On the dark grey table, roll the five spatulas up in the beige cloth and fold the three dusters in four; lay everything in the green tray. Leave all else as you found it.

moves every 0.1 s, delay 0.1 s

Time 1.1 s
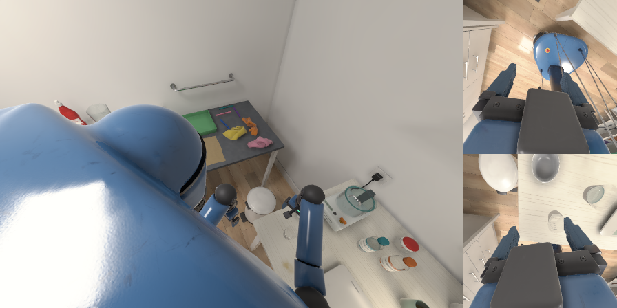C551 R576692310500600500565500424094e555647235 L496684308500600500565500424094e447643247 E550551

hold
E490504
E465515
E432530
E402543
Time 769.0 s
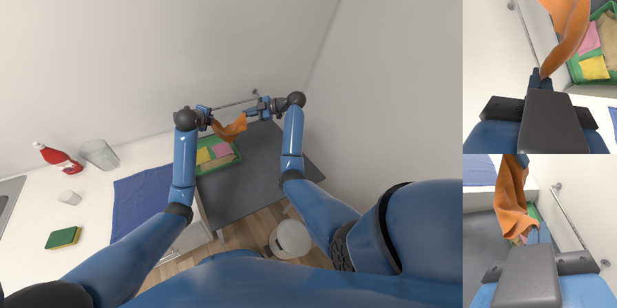C552 R516616403417548529498446584005e558629318 L477613395519557580470581449006e456635291 E490552

hold
hold
hold
hold
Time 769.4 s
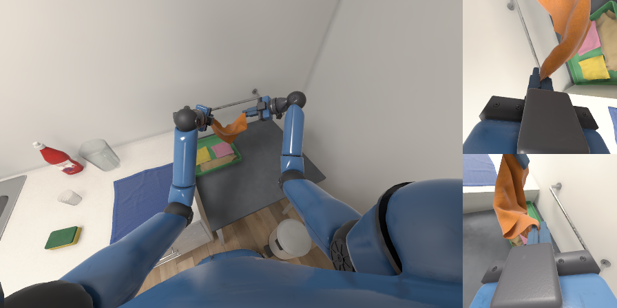C552 R516616403417548529498446584005e558629318 L477613395519557580470581449006e456635291 E490552

hold
hold
hold
hold
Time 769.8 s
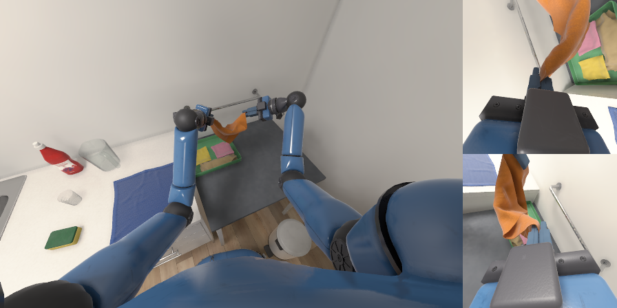C552 R516616403417548529498446584005e558629318 L477613395519557580470581449006e456635291 E490552

hold
hold
hold
hold
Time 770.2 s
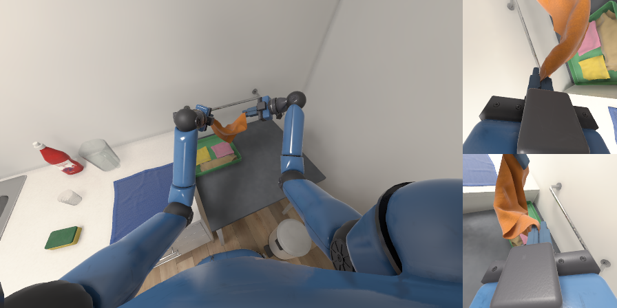C552 R516616403417548529498446584005e558629318 L477613395519557580470581449006e456635291 E490552

hold
hold
hold
hold
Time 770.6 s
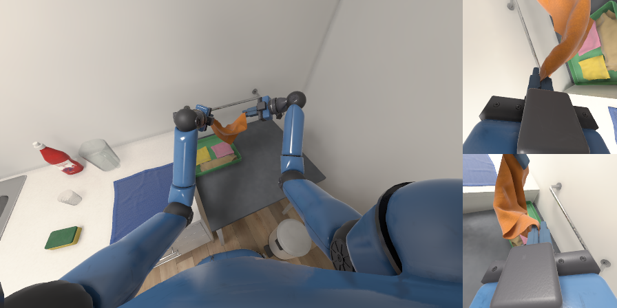C552 R516616403417548529498446584005e558629318 L477613395519557580470581449006e456635291 E490552

hold
hold
hold
hold
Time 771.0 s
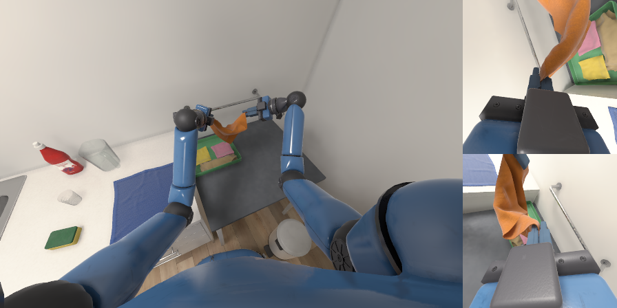C552 R516616403417548529498446584005e558629318 L477613395519557580470581449006e456635291 E490552

hold
hold
hold
hold
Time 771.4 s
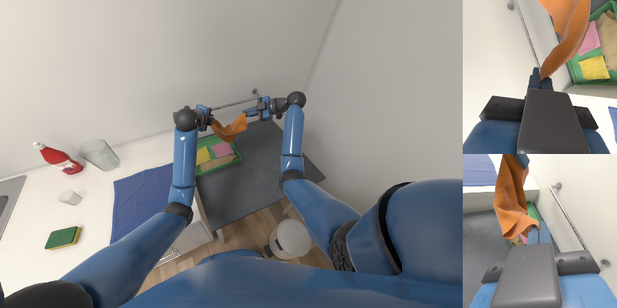C552 R516616403417548529498446584005e558629318 L477613395519557580470581449006e456635291 E490552

hold
hold
hold
hold
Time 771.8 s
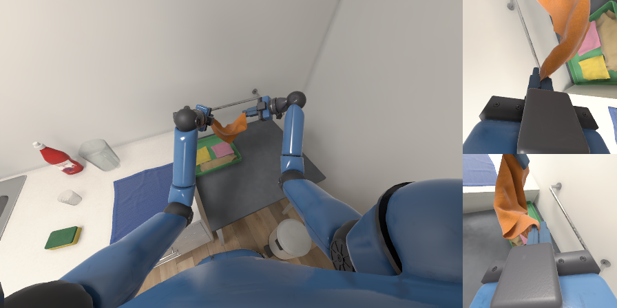C552 R516616403417548529498446584005e558629318 L477613395519557580470581449006e456635291 E490552

hold
hold
hold
hold
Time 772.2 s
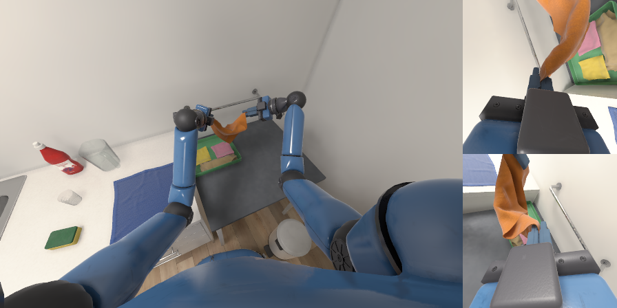C552 R516616403417548529498446584005e558629318 L477613395519557580470581449006e456635291 E490552

hold
hold
hold
hold
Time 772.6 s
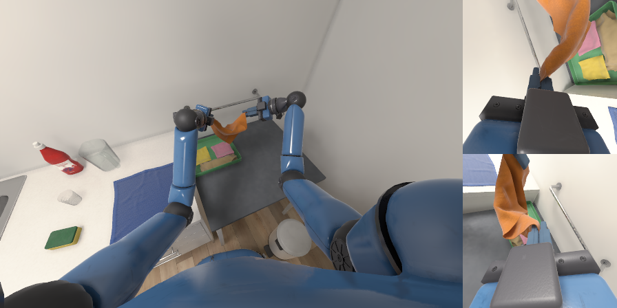C552 R516616403417548529498446584005e558629318 L477613395519557580470581449006e456635291 E490552

hold
hold
hold
hold
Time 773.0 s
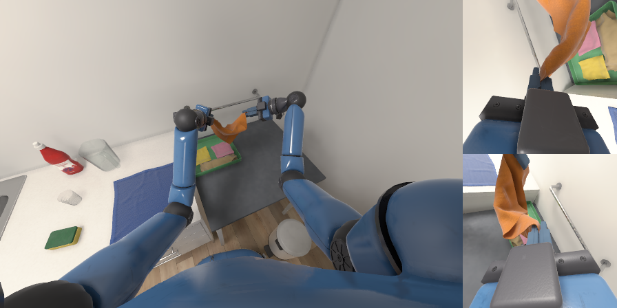C552 R516616403417548529498446584005e558629318 L477613395519557580470581449006e456635291 E490552

hold
hold
hold
hold
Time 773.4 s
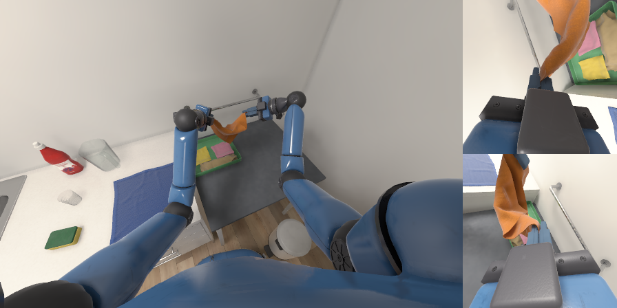C552 R516616403417549529498446584005e558629318 L477613395519557580470581449006e456635291 E490552

hold
hold
hold
hold
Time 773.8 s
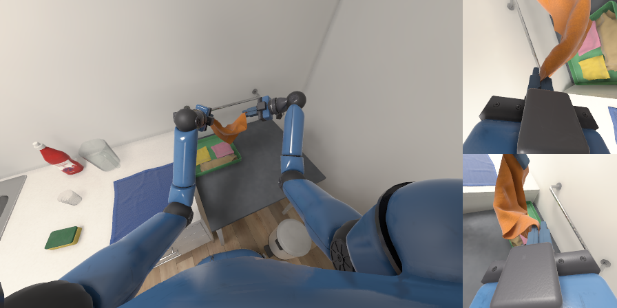C552 R516616403417548529498446584005e558629318 L477613395519557580470581449006e456635291 E490552

L500500499500500500540
hold
hold
L500499500
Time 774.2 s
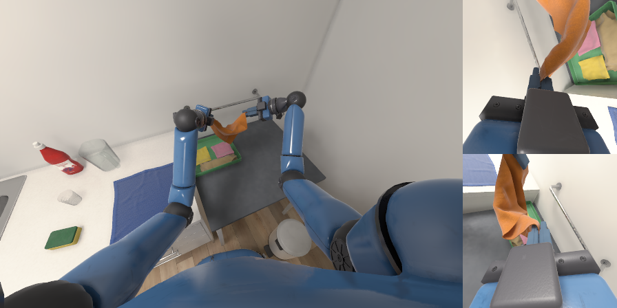C552 R516616403417548529498446584005e558629318 L477614395519557580470581449006e456635291 E490552

hold
hold
hold
hold
